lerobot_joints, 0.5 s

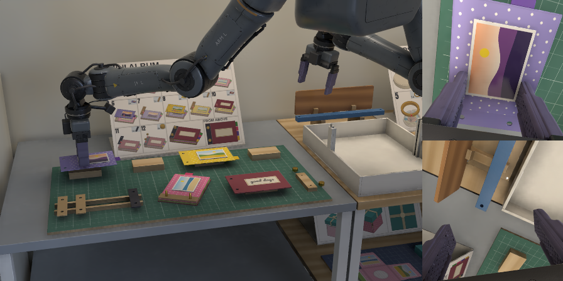R joints -31 -3 4 142 2 -101 -97, 279 -262 193, 18 0 -98, -98 0 -18, 94. L joints 34 6 15 50 28 -83 17, 577 422 67, 0 0 -100, -87 49 0, 59. Torso joints 662. Base. Camera -705 1205 702, 65 -66 -37, -71 -70 -1
{"right_j1.pos": -30.7, "right_j2.pos": -2.9, "right_j3.pos": 3.7, "right_j4.pos": 141.8, "right_j5.pos": 2.1, "right_j6.pos": -100.8, "right_j7.pos": -96.6, "right_grip.pos": 100, "left_j1.pos": 33.7, "left_j2.pos": 6.5, "left_j3.pos": 15.3, "left_j4.pos": 50.3, "left_j5.pos": 27.9, "left_j6.pos": -83.4, "left_j7.pos": 16.9, "left_grip.pos": 63, "t1.pos": 662.1, "forward.pos": 0.0, "left.pos": 0.0, "turn_left.pos": 0.0}

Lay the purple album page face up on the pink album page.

{"right_j1.pos": -30.7, "right_j2.pos": -2.9, "right_j3.pos": 3.6, "right_j4.pos": 141.8, "right_j5.pos": 2.0, "right_j6.pos": -100.8, "right_j7.pos": -96.5, "right_grip.pos": 100, "left_j1.pos": 12.4, "left_j2.pos": 5.4, "left_j3.pos": 4.2, "left_j4.pos": 80.9, "left_j5.pos": 50.0, "left_j6.pos": -95.7, "left_j7.pos": 29.3, "left_grip.pos": 56, "t1.pos": 662.1, "forward.pos": -0.1, "left.pos": 0.0, "turn_left.pos": 0.0}
